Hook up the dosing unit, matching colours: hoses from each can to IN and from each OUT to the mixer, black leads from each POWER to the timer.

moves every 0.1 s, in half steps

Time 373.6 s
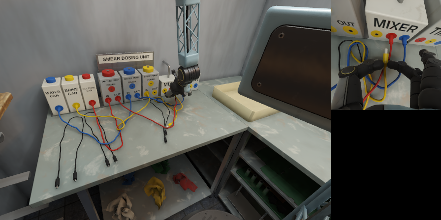C535 R529622466488577563590481540007t500483658i530596675m500513661r470596675e522455407

R452518515494496498500
R474512509
R492504506i500499501m500474482
R498500501500500500500t500512493i500498501m500479487r500498501
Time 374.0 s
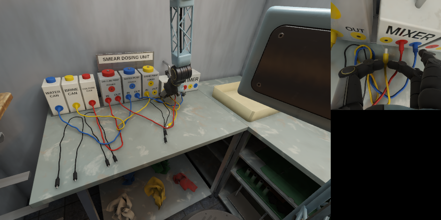C535 R520626469488579560588481543007t500483658i530595676m500513661r470595675e520457406

Rt500509495i500496502m500484491r500495502
Rt500508496i500497501m500486493r500497502
Ri500499500m500486492r500499501
Ri500501500
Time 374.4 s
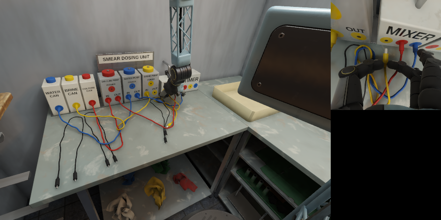C535 R520626469488579560588481543007t500483659i530592677m500513661r470594676e519457405

R497500503t500512493i500503499m500481488r500501500
R496500507t500513492m500479487
R495500509t500514491m500477485
R495500509t500516490m500473482
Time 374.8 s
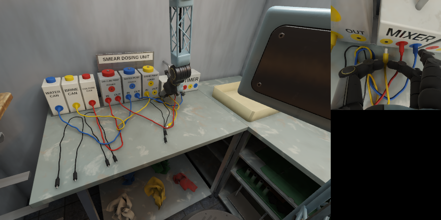C535 R519626470488579560588481543007t500483659i530594677m500513661r470596676e519457406

Rt500519488m500470479
Rt500521486m500467475
Rt500524483m500464471
Rt500525482m500463469
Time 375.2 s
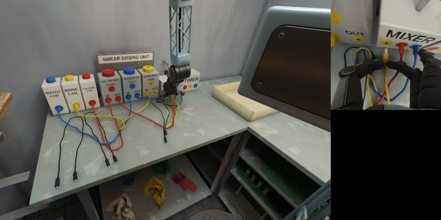C535 R519625471488579560588481543006t500483659i530594676m500513662r470596676e519457406

Ri500503499m500462469r500502499
Ri500518490r500517490
Ri500523486m500462468r500522486
Ri500522485r500522485
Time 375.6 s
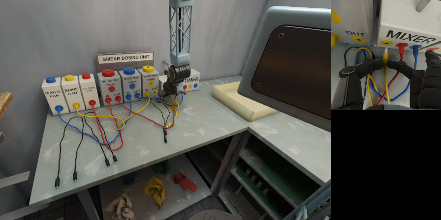C535 R519626471488579560588481543006t500483659i530612667m500513662r470613666e519457406

Ri500518486r500516488
Rr500510492
hold
hold
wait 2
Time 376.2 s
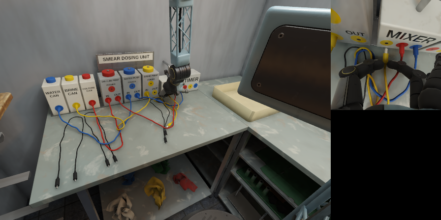C535 R519626471488579560588481543006t500483659i530626656m500513662r470626656e520457406

R495500509487504494500
R491500518476508489500
R488496519484506491500
R490496514
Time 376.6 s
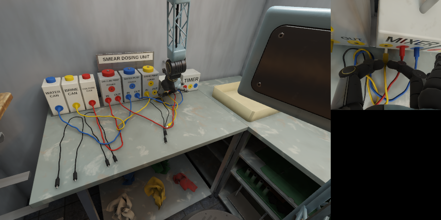C535 R518626473494586551589481542006t500483659i530626655m500513662r470626656e518455405

R493498510498500499500
R495500511
R496500513
R494498519
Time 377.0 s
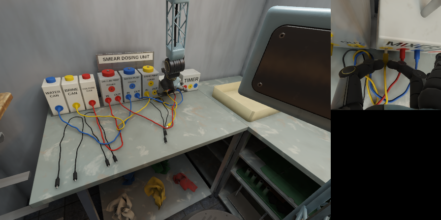C535 R517626475494586550589481542006t500483659i530626655m500513662r470626656e519456405

R494498519
R496498515
R497498510
hold
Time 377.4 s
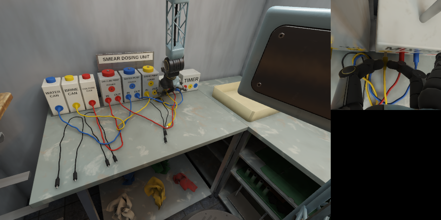C535 R516626477494586550589481542006t500483660i530626655m500512662r470626656e519456405

hold
hold
hold
hold
hold
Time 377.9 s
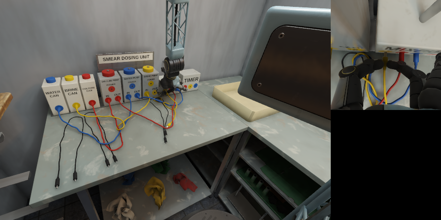C535 R516626477494586550589481542006t500483660i530626655m500512662r470626656e519456405

R504498493
R513496479502500501500
R527492464502498501500
R540488455503498503500e519478508
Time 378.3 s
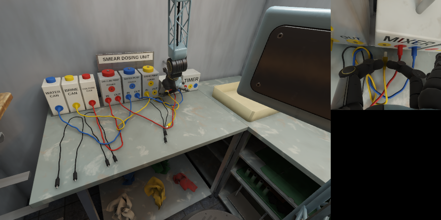C535 R520624472493586551588481543006t500482661i530626655m500511661r470626656e520454405

R558486452505502506500
R570486454507506506500
R575490464508518507500
R574496474511530505500
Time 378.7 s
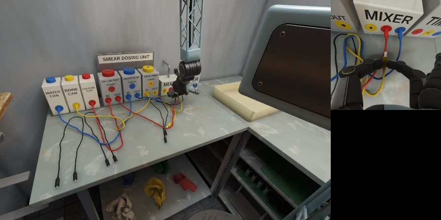C535 R536621463495582557593483533006t500482661i530626655m500511661r470626656e526450408

R568500480511542505500
R561502484512552503500e465518484
R557504483508556502500e453520476
R550506479506556502500e452518473
